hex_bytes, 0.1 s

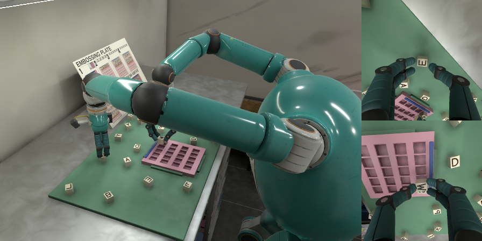R -39 565 840, 0 100 0, -95 0 32, 19, tips 0 -19 145, 12 17 146, -12 17 146. L -235 575 761, 0 100 0, -38 0 93, 27, tips 0 23 145, 12 -21 147, -12 -21 147. Base. Camera 635, 3 51 86, 100 -6 0

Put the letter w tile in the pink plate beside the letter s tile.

803802804800800800F76800800800800800800800800800800800800800800800C99800800800800800800800800800800800800
